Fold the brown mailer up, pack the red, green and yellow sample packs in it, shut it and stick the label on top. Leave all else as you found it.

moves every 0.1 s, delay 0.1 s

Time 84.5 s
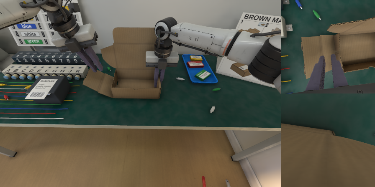C548 R519610360499600499600501498009e571538308 L449583358519597517598480504016e393527287 E497549

L447512503500495499500e477506482
L458518502501496498500
L478528501501498498500
L494534501500499498500
L501525501500500499500
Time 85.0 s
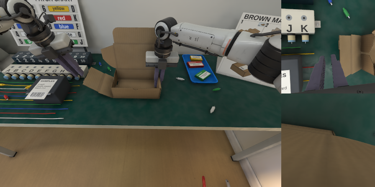C548 R519610361500600499600500498009e572538308 L428593359521596517597478510016e383531280 E497549

hold
hold
L500500500
L501500500500500500504
L507499500
L514496499500500500520
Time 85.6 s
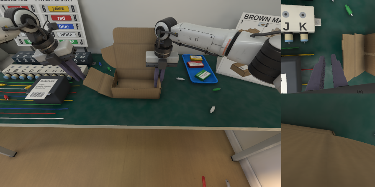C548 R519610361500600499600500498009e571538308 L428597359521596517597477510016e383534280 E497549

L517488499
L518480499500500498516
L525476500499501495500
L535477499497503492500
L542483500497505489500
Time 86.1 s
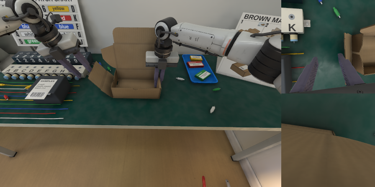C548 R519610361499600499600501498009e572538308 L438589359525595517596474509052e385531282 E497549

L544492501497506488500
R501505500 L543503502496508487500
L542510502496509487500e519512515
L534516502498506491500
L525520501500502496500
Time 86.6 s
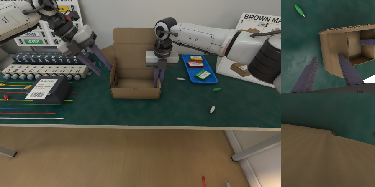C548 R519610361500600499600500498009e571538308 L461586359547588506588453500052e394535289 E497549

L517523500
L511523500500500501500
L507519501499501508500
L504515502499501516496
L502515503499500519500
